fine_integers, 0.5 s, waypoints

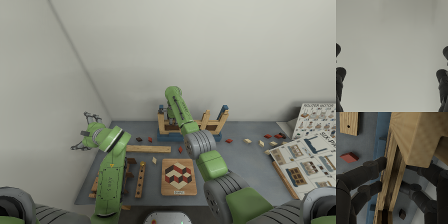R 644 -29 200, 4 0 -100, 98 21 4, 16, tips 18 -11 146, 18 21 145, -18 12 146, -18 -20 146. L 413 364 411, 44 80 -40, -83 20 -52, 126, tips 18 74 146, 18 -74 146, -18 -74 147, -18 74 147. Base. Head 0 45. Camera 114 1 829, 71 0 -71, 0 -100 0
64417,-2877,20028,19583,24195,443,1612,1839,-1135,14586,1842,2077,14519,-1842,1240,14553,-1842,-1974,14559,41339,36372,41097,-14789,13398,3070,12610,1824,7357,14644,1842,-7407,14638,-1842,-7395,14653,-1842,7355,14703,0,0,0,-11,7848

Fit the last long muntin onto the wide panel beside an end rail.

64406,-2901,19815,19592,24204,437,2045,1839,-1384,14616,1842,2372,14546,-1842,1371,14565,-1842,-2216,14587,41392,36375,41066,-14787,13406,3081,12610,1826,7321,14645,1842,-7402,14643,-1842,-7328,14720,-1842,7388,14690,-1,-2,0,-4,7848
